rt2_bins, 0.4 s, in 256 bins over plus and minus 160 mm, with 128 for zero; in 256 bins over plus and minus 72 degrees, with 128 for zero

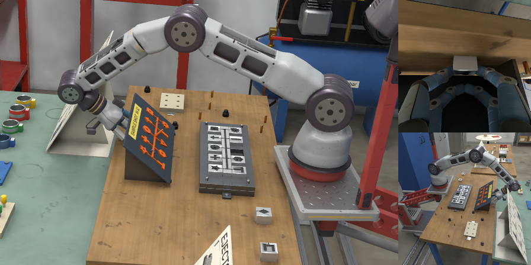R 777 -193 39, -78 -5 -62, 7 -100 0, 34, tips 18 -25 146, 18 25 146, -18 6 141, -18 -6 141. Base. Camera 854 1555 967, -13 -88 -46, -99 10 8

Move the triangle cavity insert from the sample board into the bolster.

0 134 128 130 126 124 128 216 128 128 128 128 128 128 128 128 128 128 128 128 128 128 128
